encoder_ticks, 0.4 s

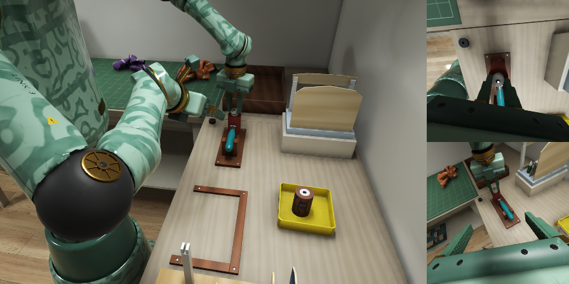R joints 55 44 -84 128 39 -55 -123, 389 -26 221, 46 62 -63, 80 -60 0, 110. L joints 86 20 -118 70 114 -69 122, 519 155 116, 0 -1 -100, 80 -60 0, 23. Torso joints 456. Base. Camera 333 -662 580, 11 80 -58, 99 -15 -2
2672,2551,1088,3507,2496,1419,645,110,3028,2281,704,2841,3348,1259,3433,23,456,0,0,2048

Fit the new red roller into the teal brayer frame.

2672,2551,1088,3507,2496,1419,645,110,3016,2276,704,2829,3341,1266,3427,18,456,0,0,2048
